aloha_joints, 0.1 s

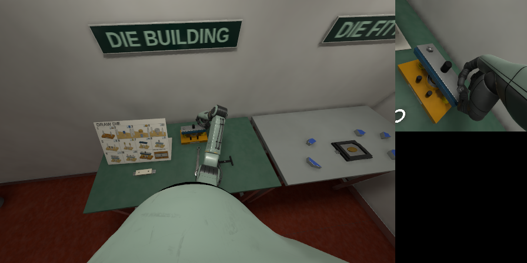R joints 19 29 82 25 -84 -40, 715 -109 112, -1 0 -100, 91 42 -1, 0, tips 15 42 128, 31 70 131, 8 53 86, -13 49 78. Torso joints 723. Base. Head -6 52. Camera 105 -7 846, 61 -6 -79, -10 -99 0
[0.325, 0.512, 1.437, 0.430, -1.469, -0.700, 0.00, 0.015, 0.042, 0.128, 0.031, 0.070, 0.131, 0.008, 0.053, 0.086, -0.013, 0.049, 0.078, 0.723, 0.000, 0.000, 0.000, -0.101, 0.909]

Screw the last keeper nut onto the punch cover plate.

[0.327, 0.512, 1.434, 0.431, -1.467, -0.703, 0.00, 0.023, 0.045, 0.126, 0.026, 0.066, 0.128, 0.008, 0.053, 0.086, -0.013, 0.049, 0.077, 0.723, 0.000, 0.000, 0.000, -0.101, 0.909]
